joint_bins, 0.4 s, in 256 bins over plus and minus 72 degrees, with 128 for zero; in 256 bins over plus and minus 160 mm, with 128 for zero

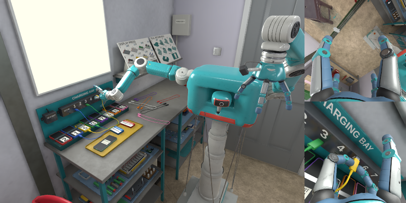R joints 50 99 -83 90 -153 80 33, 337 -828 194, -1 -96 -27, -100 1 0, 11, tips 0 -12 111, 81 0 120, 0 12 111, -81 0 119. L joints 127 35 -104 29 -52 114 -69, 538 218 488, 0 -1 -100, 0 -100 1, 126, tips 0 73 123, 73 0 123, 0 -73 123, -73 0 123. Torso joints 512. Base. Camera 1174 226 741, -75 -50 -42, -55 83 -2

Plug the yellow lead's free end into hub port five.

126 127 129 126 140 119 126 0 128 128 128 126 128 129 128 128 128 131 128 130 128 128 128 128 128 128 128 255 128 128 128 128 128 128 128 128 128 128 128 128 128 128 128 128
